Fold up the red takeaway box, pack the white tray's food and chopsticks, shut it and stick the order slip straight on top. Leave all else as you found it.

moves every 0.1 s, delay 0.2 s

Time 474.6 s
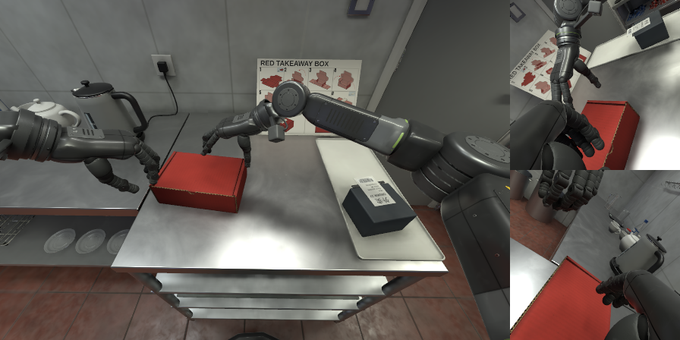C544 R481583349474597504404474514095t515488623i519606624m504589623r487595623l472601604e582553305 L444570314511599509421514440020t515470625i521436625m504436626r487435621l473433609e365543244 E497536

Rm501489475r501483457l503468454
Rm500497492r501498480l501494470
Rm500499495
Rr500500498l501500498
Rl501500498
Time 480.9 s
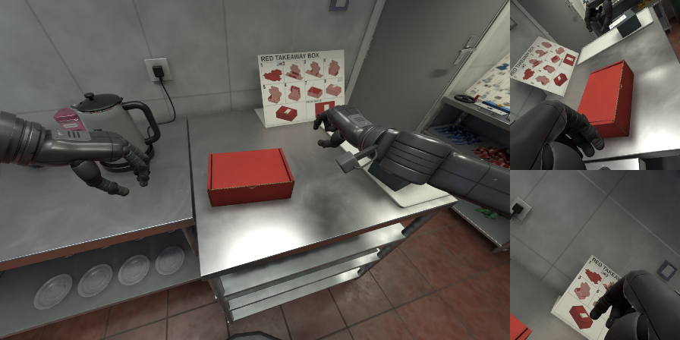C544 R538570358476577560472436571016t515525624i515568626m506544574r490540566l479539559e625558273 L438570310511599509426514434020t515470625i521436625m504436626r487435621l473433609e364543235 E493536

E449505
hold
hold
hold
hold
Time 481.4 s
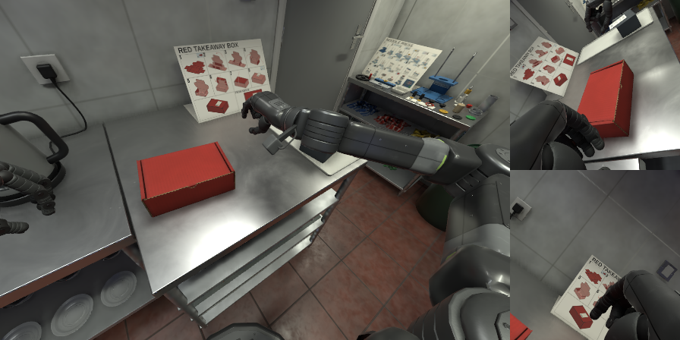C545 R499570364460577551452436560016t515525624i515568626m506544574r490540566l479539559e607558308 L417569290507599512448514416020t515470625i521436625m504436626r487435621l473433609e367543196 E476538

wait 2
R511501519502511500500
R521503538504523500500
R527505549505530500500
R528505550506531500500
R531506547507533500500e477509516
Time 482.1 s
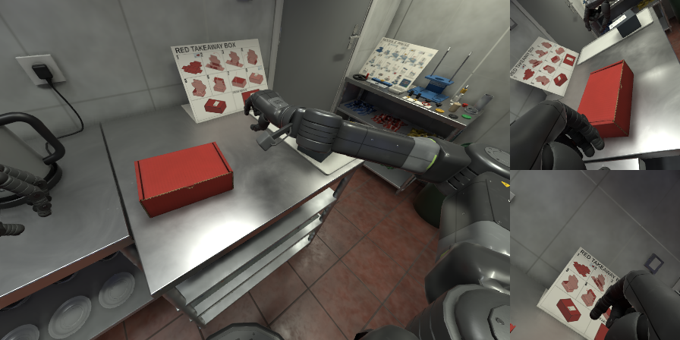C545 R502570372467575557460434564016t515525624i515568626m506544574r490540566l479539559e604559310 L417569289507599512449514415020t515470625i521436625m504436626r487435621l473433609e368543195 E476538

R535508543507535500500
R540510538507537499500
R542514533507537499500
R540520524507535499500e472515513
R534526514506532500500e473515511
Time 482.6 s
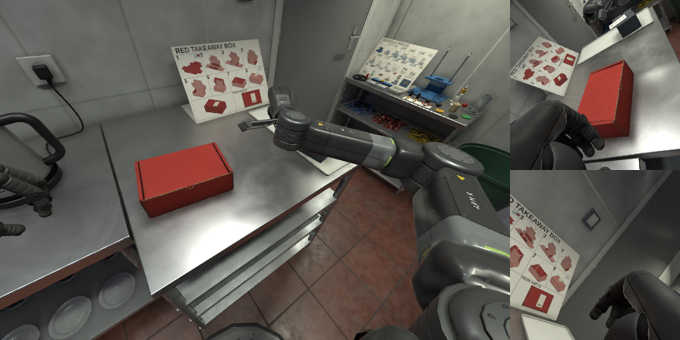C545 R517574393500569572494428569016t515525624i515568626m506544574r490540566l479539559e593565318 L417570289507599512449514415020t515470625i521436625m504436626r487435621l473433609e368543195 E476538

R528531506505528500500e474517508
R525534502505526500500e475519506
R523536500505524499500
R522534500504522499500
R515522500502515499500
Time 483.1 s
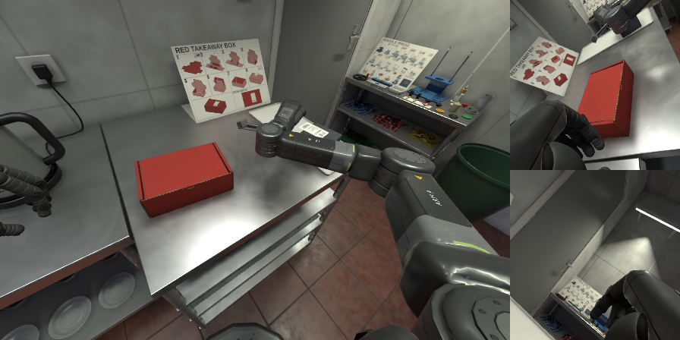C545 R537587402542562566531421553016t515525624i515568626m506544574r490540566l479539559e581573322 L417569289507599512449514415020t515470625i521436625m504436626r487435621l473433609e368543195 E476538

hold
hold
hold
R500499499
R503501503
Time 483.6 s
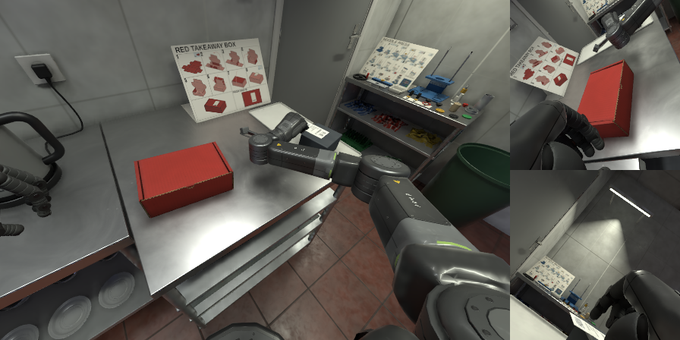C545 R544596402556559558541419543016t515525624i515568626m506544574r490540566l479539559e575578323 L417569289507599512449514415020t515470625i521436625m504436626r487435621l473433609e368543195 E476538

R509503510
R514504514
R515503514
R513502512
R512500511
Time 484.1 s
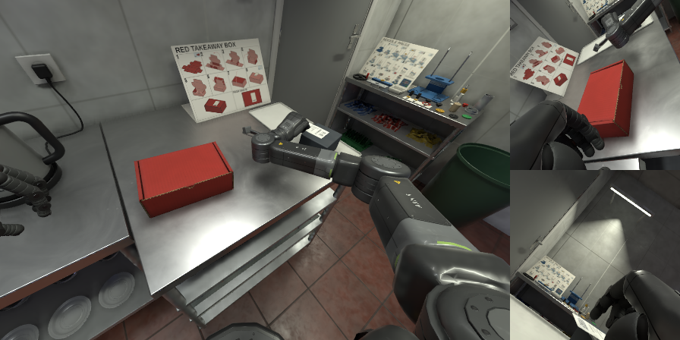C545 R547598405556559558541419543016t515525624i515568626m506544574r490540566l479539559e575578323 L417569289507599512449514415020t515470625i521436625m504436626r487435621l473433609e368543195 E476538

R508499507
R505499503
hold
hold
hold
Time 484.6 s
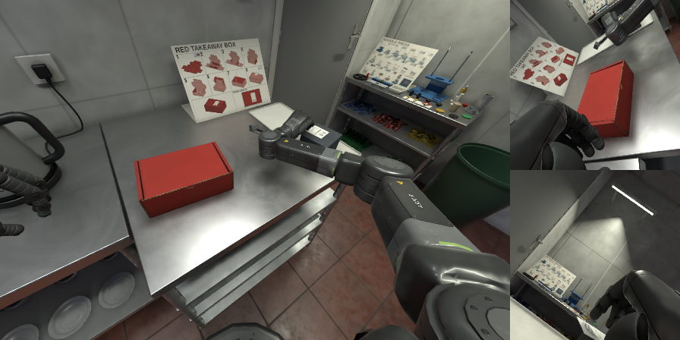C545 R551598410556559558541419543016t515525624i515568626m506544574r490540566l479539559e576578322 L417569289507599512449514415020t515470625i521436625m504436626r487435621l473433609e368543195 E476538

Rt500505500i500494500
R500499499
Rt500505500i501493500
Rt500504500i501493500
Rt500504500i501493500
Rt500504500i501493500
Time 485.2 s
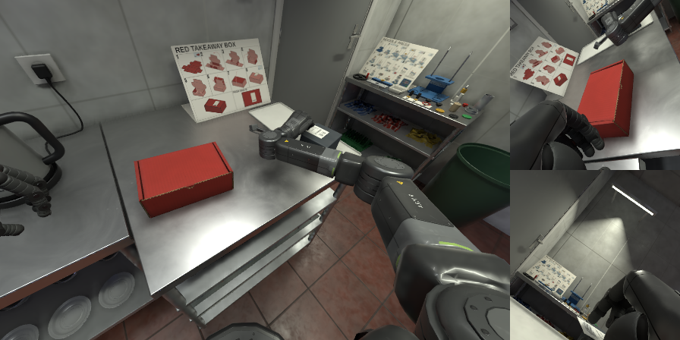C545 R551599410556559558541419543007t515531624i516561626m506544574r490540566l479539559e576578322 L417569289507599512449514415020t515470625i521436625m504436626r487435621l473433609e368543195 E476538

Rt500505500i501493499
Rt500505500
Rt500505500
Rt500505500i499500500
Rt500505500
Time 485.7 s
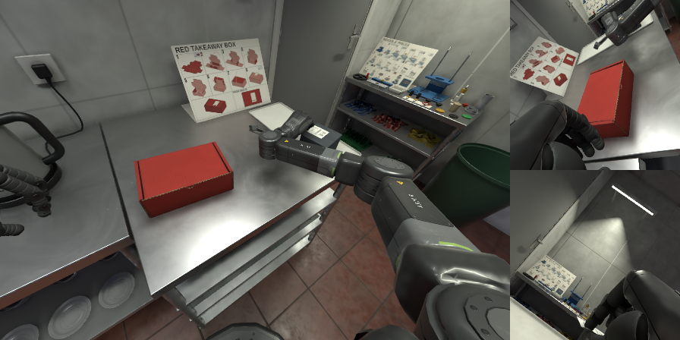C545 R551599410556559558541419543000t515537625i517552625m506544574r490540566l479539559e576578322 L417569289507599512449514415020t515470625i521436625m504436626r487435621l473433609e368543195 E476538

Rt501504498i501496498
Rt501509496i502488496m500500497r500500497l500500498
Rt502515494i503482493
Rt502516494i503483493m500500497r500500497l500500497
R499498498t501517494m500500497r500500497
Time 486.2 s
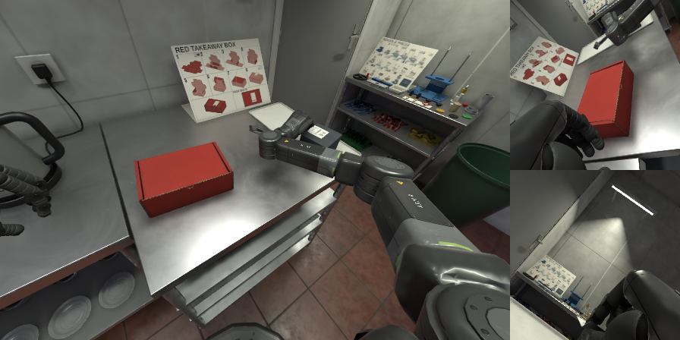C545 R551599410556559558541419543000t515540624i517552625m506544574r490540565l479539559e576578322 L417569289507599512449514415020t515470625i521436625m504436626r487435621l473433609e368543195 E476538

Ri500484493m500500497r500500497l501501498
R498498497m500500497r500500497l501501498
Rt503515494m500500497r500500497l500501498
R498497497t504514494m500500497l500500498
R499497498i503483492m500500497r500501497l500500498
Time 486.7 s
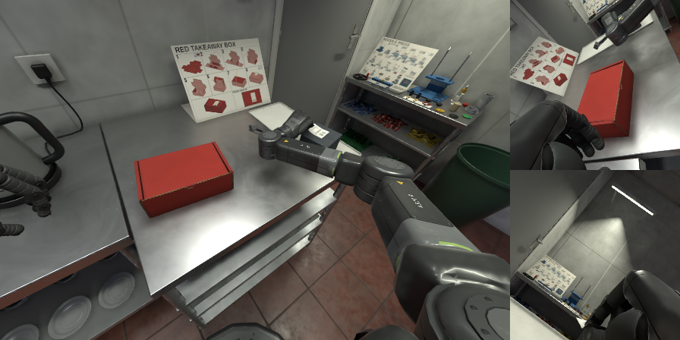C545 R551598409556559558541419543000t514542624i516552626m506544568r490540560l479540555e576578322 L417569289507599512449514415020t515470625i521436625m504436626r487435621l473433609e368543195 E476538

R499497498e499496501
Ri503484493m500501498l500501498
R501496499
R501496499m500501498r499501499
R501495499
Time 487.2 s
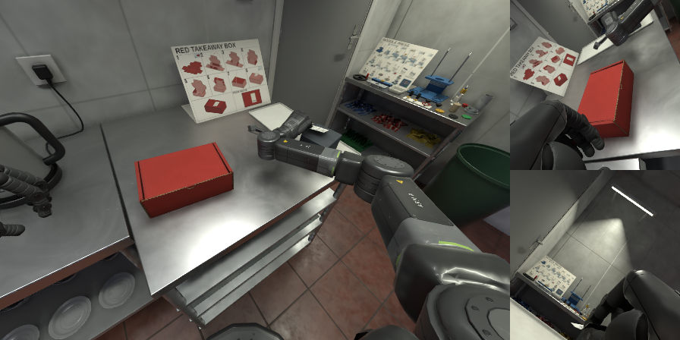C545 R550598409556559558540419543000t515541624i518551625m506544564r490541557l479541552e576577323 L417570289507599512449514415020t515470625i521436625m504436626r487435621l473433609e368543195 E476538

hold
Rt505515494r500502499l500501500
hold
hold
R502491498
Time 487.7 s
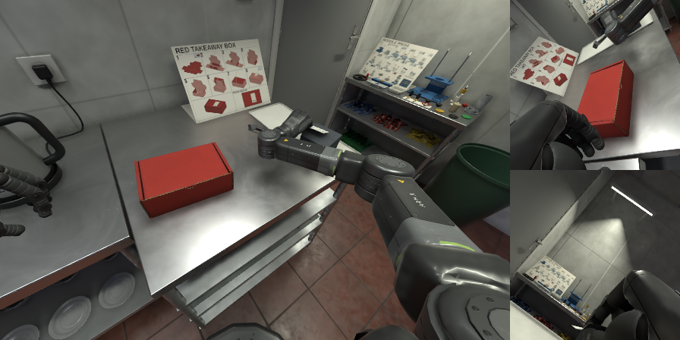C545 R550597409556559558541419543000t514541624i517551625m506545562r490542556l478542551e576577323 L417570289507599512449514415020t515470625i521436625m504436626r487435621l473433609e368543195 E476538

R504483496
R505478495
R505479495
R504477496
R503474497
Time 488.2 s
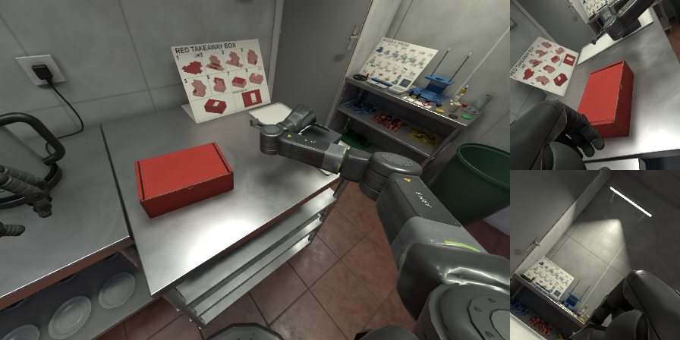C545 R552591408556559558541419543000t514541624i517551625m506545562r490543556l478542551e578575323 L417570289507599512449514415020t515470625i521436625m504436626r487435621l473433609e368543195 E476538

R501470499e503486503
R500468500
R499477500
hold
R500498499501500500500
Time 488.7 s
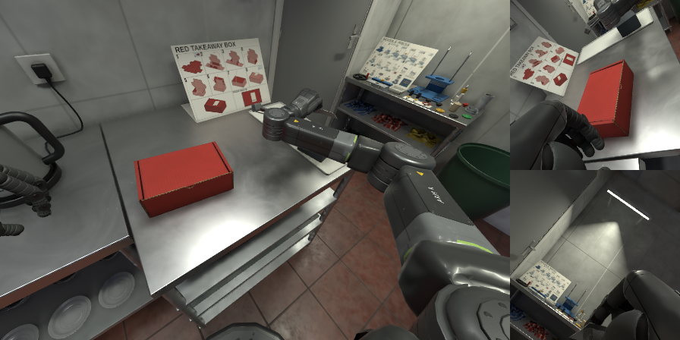C545 R552577407556559558541419543000t514541624i517551625m506545562r490543556l478542551e581569323 L417569289507599512449514415020t515470625i521436625m504436626r487435621l473433609e368543195 E476538

hold
hold
R482502504495488503500
R463505509490476506500
R451507512488470507500
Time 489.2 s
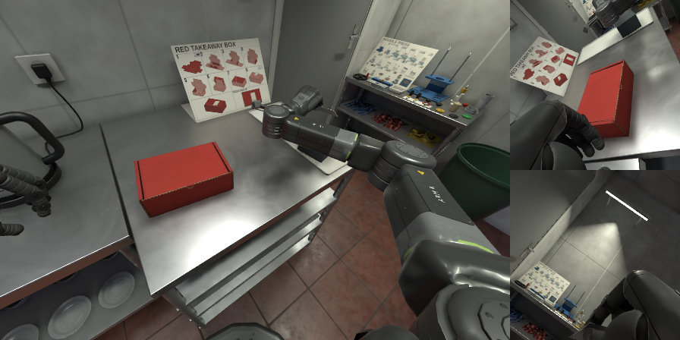C545 R552577407555559559540419543000t514541624i517551625m506545562r490543556l478542551e581568323 L417569289507599512449514415020t515470625i521436625m504436626r487435621l473433609e368543195 E476538

R450507511488469507500t506515494e504495499
R449507506487468506500e505493499
R449505498488467504500e507493498 L501500502500501500500
R448505492488467503500 L506504517499504501500
R449503488489467502500 L512508534498508502500
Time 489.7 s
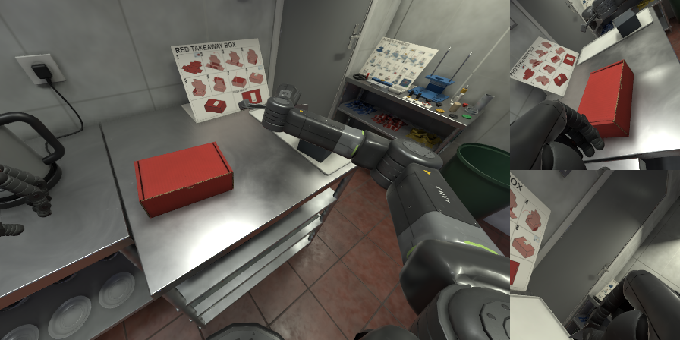C545 R526581412517576563518435574000t515541624i517551625m506545562r490543556l478542551e582567323 L417569289507599512449514415020t515470625i521436625m504436626r487435621l473433609e368543195 E476538

R450502485491466500500 L516511544498510502500
R451502480493466499500e503492500 L516512546498510502500
R452500476495465499500 L516511545499510502500
R454499473496465499500 L516511544499510502500
R457498471498465500500 L516511544499511502500e516499554
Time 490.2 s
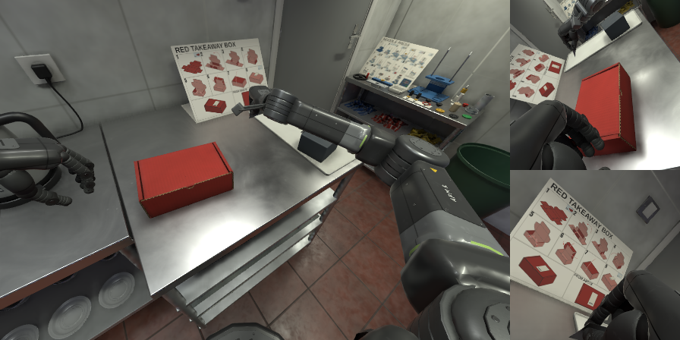C545 R500584405485586549472448581000t515541624i517551625m506545562r490543556l478542551e583564322 L423574307506600508437510423020t515470625i521436625m504436626r487435621l473433609e369539214 E476538

R460497470499466502500 L515511544499510502500e519501552
R465497470501468503500 L514510541499509502500e521501548
R469495472502471503500 L513509537499509502500
R473496473502473504500 L512509534499508502500
R476494473502474505500e490514503 L512509534499508502500
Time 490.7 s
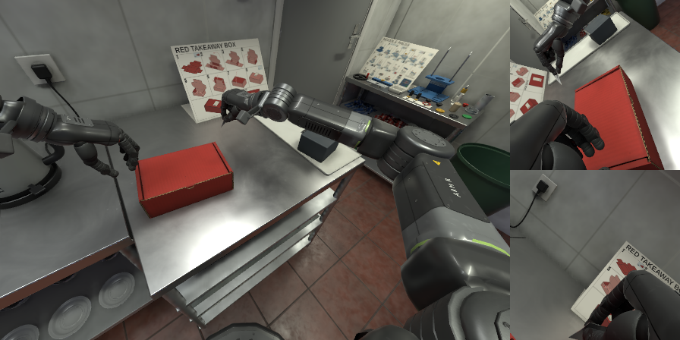C545 R480584392462586533436450557000t515541624i517551625m506545562r490543556l478542551e583560323 L429580327504600504425506434020t515470625i521436625m504436626r487435621l473433609e377539240 E476538

R479494472502474507500e488531501 L512509535499508502500
R479494467502471509500 L513509539499509502500
R480493464502469510500 L513509540499509502500
R485491463501469511500 L510507528499507501500
R492490465500470512500 L505503511500503501500
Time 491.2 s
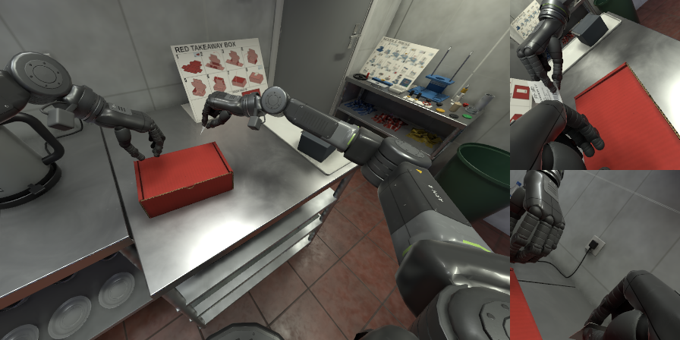C545 R467581376441580512422440518000t515541624i517551625m506545562r490543556l478542551e578567324 L436585347501600500415501447020t515470625i521436625m504436626r487435621l473433609e391543260 E476538

R498490466499472513500 L500499500
R501490466498473513500
R503491468497474512500t507515494e477510501
R503491471497475511500e474508501
R502494479498482507500e479506501
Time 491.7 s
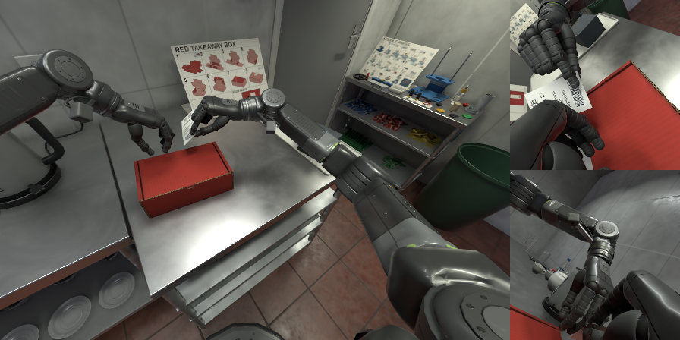C545 R464576358427565479437424483000t515541624i517551625m506545562r490543556l478542551e567581324 L438587352500600500413500451020t515470625i521436625m504436626r487435621l473433609e400544268 E476538

hold
R500499497500498500500
hold
hold
hold
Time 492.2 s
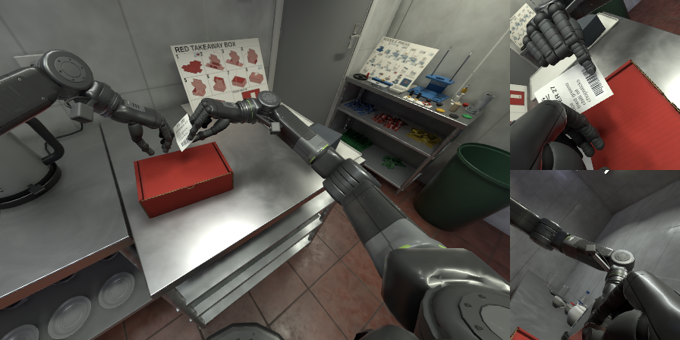C545 R464574351428558463448419473000t515541624i517551625m506545562r490543556l478542551e561583324 L438587352500600500413500451020t515470625i521436625m504436626r487435621l473433609e400544268 E476538

hold
R499499498 L498499498
R498499498 L498499498
L498499498
hold
hold
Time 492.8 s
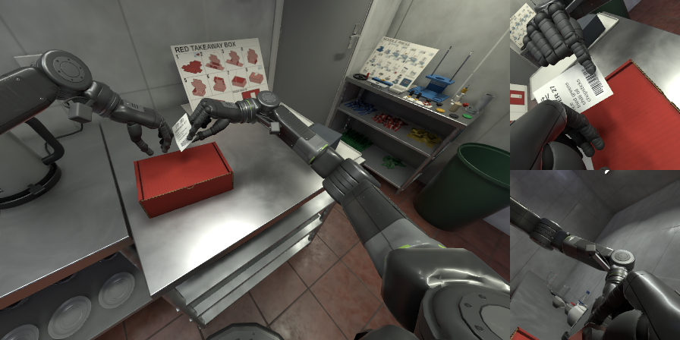C545 R464574351428559463448419473000t515541624i517551625m506545562r490543556l478542551e561583324 L438587352500600500413500451020t515470625i521436625m504436626r487435621l473433609e399544268 E476538

hold
R500508492495503496500
R500517486489506491500
R500524483486508489500
R499522485487508489500
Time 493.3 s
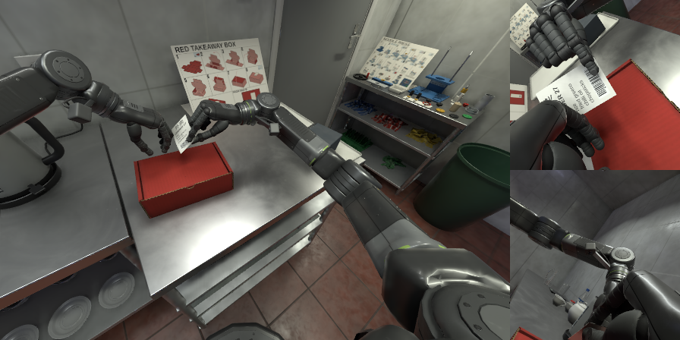C545 R464576349429559462445420478000t515541624i517551625m506545562r490543556l478542551e562584323 L437587352500600500413500451020t515470625i521436625m504436626r487435621l473433609e399545268 E476538

R499520488490507491500
R499516492493504494500
R500514495
R500512497499501500500
R500510499e500503499
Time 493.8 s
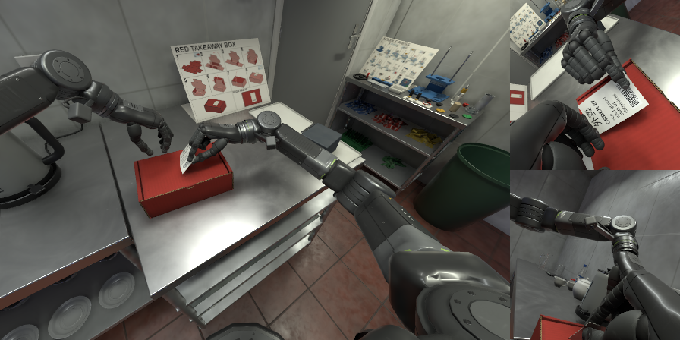C545 R464587344434562458432427499000t515541624i517551625m506545562r490543556l478542551e570588320 L437587352500600500413500451020t515470625i521436625m504436626r487435621l473433609e399545268 E476538

R500510499
R502508500499500502500
R503507500498500503500
R502503501498500503500
R501501500
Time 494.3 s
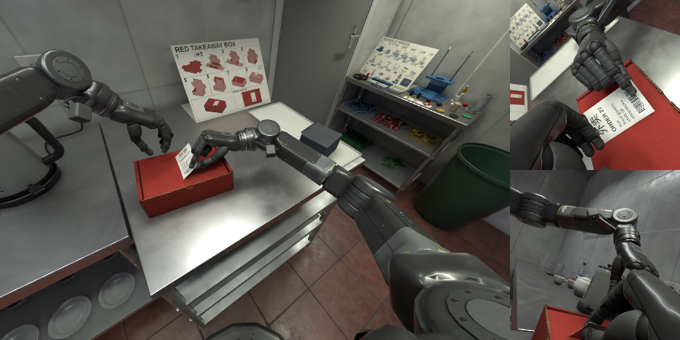C545 R464592344432561458433425500000t515541624i517551625m506545562r490543556l478542551e571591318 L437587352500600500413500451020t515470625i521436625m504436626r487435621l473433609e399545268 E476538

hold
hold
hold
hold
hold
R500498499
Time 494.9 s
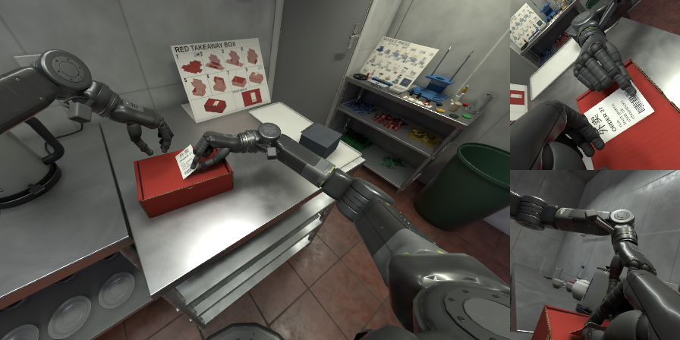C545 R465593344431559457435424501000t515541624i517551625m506545562r490543556l478542551e570592317 L437587352500600500413500451020t515470625i521436625m504436626r487435621l473433609e399544268 E476538

hold
hold
hold
R501500499500500501500 L510503495
R502502500499500502500 L519508491
R502504500498500503500 L524511489e497500497
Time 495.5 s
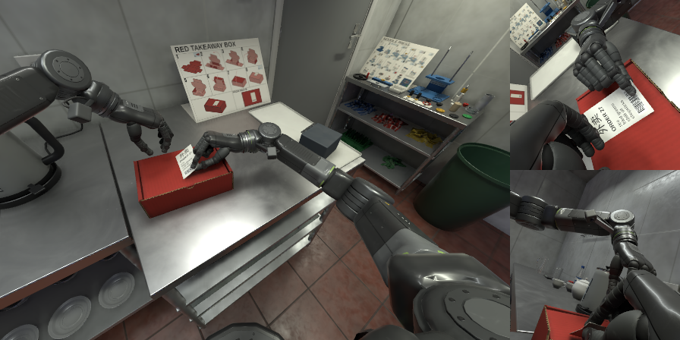C545 R465593344431559457435424501000t515541624i517551625m506545562r490543556l478542551e570592317 L437587352500600500413500451020t515470625i521436625m504436626r487435621l473433609e399545268 E476538

R502504500498500504500 L523510489
R502504500498500504500e494512494 L517509492
R502504500499500503500e493513494 L510511494
L505511497
L503511497
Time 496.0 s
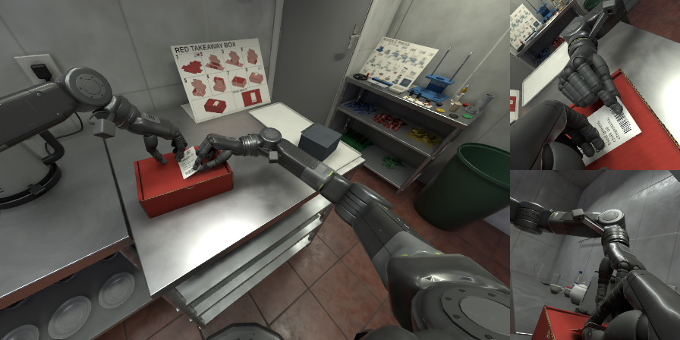C545 R466595345428554456439421503000t515541624i517551625m506545562r490543556l478542551e569596316 L447592348500600500413499451020t515470625i521436625m504436626r487435621l473433609e398545267 E476538

L504511496
L504510496
L502508497
hold
L500507498t501500500
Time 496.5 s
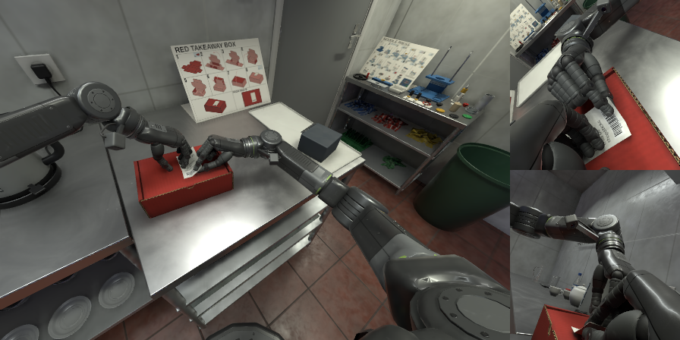C545 R466595345428553456440420503000t516541624i517551625m506545562r490543556l478542551e569598315 L450597347500600500413500451019t515471625i521436625m504437625r487435621l473433609e397547267 E476538

hold
Lm500498500
Rt503507498i501492497 Lm500498501
Rt499500500i500499500 Lt502499500i501499500
Rt500499500i500501500 Lm500498501
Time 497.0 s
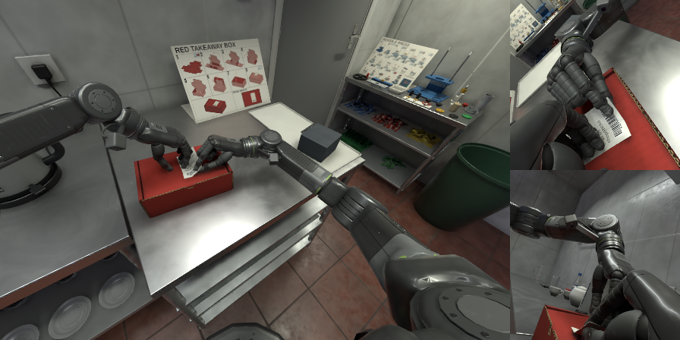C545 R466596345428553455440420503000t516541624i517551625m506545562r490543556l478542551e568598315 L450597347500600500413500451020t514471624i521436625m504437625r487435621l473433609e397548267 E476538

Rt500498500i500502500
Ri500503500
Rt500498500i499508501 Li500499501
Rt500492499i498514499m500499504r500498504l501498502
Rt500487499i498517499m500498507l500499503
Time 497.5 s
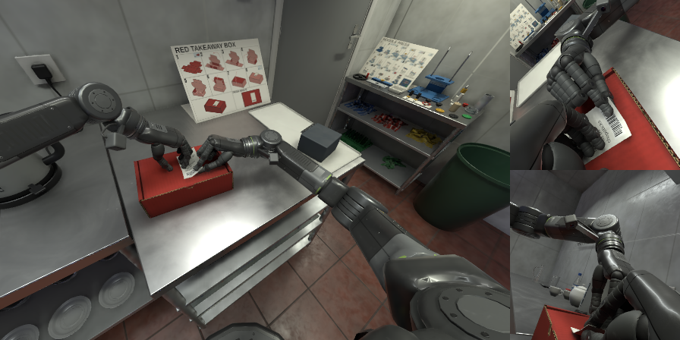C545 R466595345428553456440420503000t515538624i517551625m506545562r490543556l478542551e568598315 L449597347500600500413500451020t514471624i522436625m504436625r487435621l473433609e397548267 E476538

Rt501487500i499511499m500499508r500498507l501498505 Lt503499500m500497501
Rt501487501i500504500m500500504r500500504l500499503 Lt503498500i499498500
Rt501487501i500499500m500501503r500500504
Rt501487502m500500502r500500502l500500502
Rt501486502m500500502r500500502
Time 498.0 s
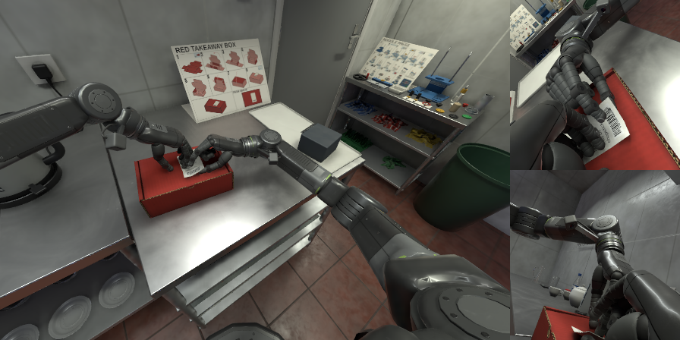C545 R466595345428553456440420503008t515532622i515567625m506543570r490541562l478540555e568598315 L450597347500600500413501451020t515471624i522436626m504436625r487435621l473433609e397548267 E476538

R502501499t501486503m500500502r500500502
Rm500500502l500500502
Rt501486503m500500502r500499501 Lm500499502
R502503499l501500501 Li500500501
R504503498t501486502l501499501 Lt503499500
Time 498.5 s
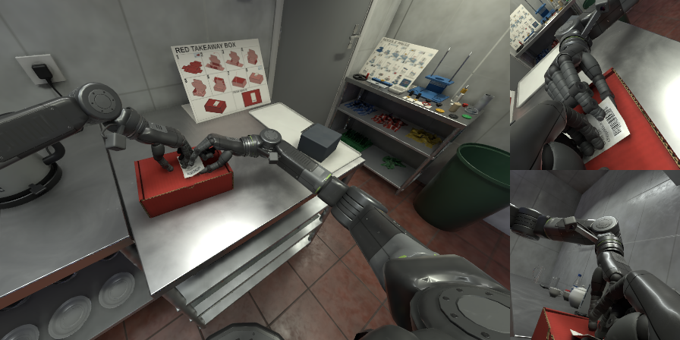C545 R466594345427553456440420503011t515529623i515565625m506544573r490541565l478540558e568598315 L450597347500600500413500451020t515470624i521435625m504435625r487435621l473433609e397548267 E476538

R506503497t501486502
R508503497t501486502 Lt501500500
R509503496t500485502
R511502496 Lt499500500
R512502495 Lt499501500i501498500
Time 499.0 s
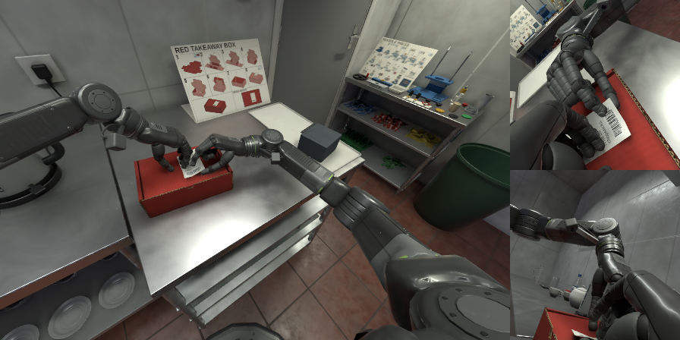C545 R467594345427553456440420503012t516528624i515565625m506543574r490540566l479539560e570598315 L450597348501600501413501451018t517470624i521437626m504437625r487435621l473433609e397548267 E476538

R514502494t499486502 Li501497500
R515502494t498487502 Lt498501500m500497501
R516500493
R514500495 Lt498501500m500496501
R508501496 Lt497502500m500496502
